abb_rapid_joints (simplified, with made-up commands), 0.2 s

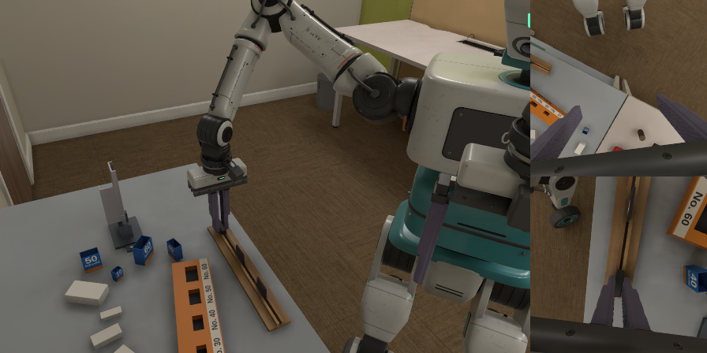R joints 31 123 -76 119 101 -43 122, 181 -545 780, 0 0 -100, 80 -60 0, 12. L joints 122 5 -95 73 121 -98 68, 441 -18 1079, 0 0 -100, 0 100 0, 128. Torso joints 300. Base. Camera 839 -104 1438, -75 -37 -55, -45 89 2
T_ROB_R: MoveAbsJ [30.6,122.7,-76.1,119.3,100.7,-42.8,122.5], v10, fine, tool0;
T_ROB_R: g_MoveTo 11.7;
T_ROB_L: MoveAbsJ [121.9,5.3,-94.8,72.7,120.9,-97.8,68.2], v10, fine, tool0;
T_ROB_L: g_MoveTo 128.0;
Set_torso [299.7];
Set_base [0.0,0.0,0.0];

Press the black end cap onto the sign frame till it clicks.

T_ROB_R: MoveAbsJ [31.1,124.2,-75.3,120.0,102.0,-44.1,121.6], v50, fine, tool0;
T_ROB_R: g_MoveTo 0.0;
T_ROB_L: MoveAbsJ [121.9,5.4,-94.8,72.8,120.9,-97.8,68.3], v10, fine, tool0;
Set_base [-0.3,0.0,0.0];
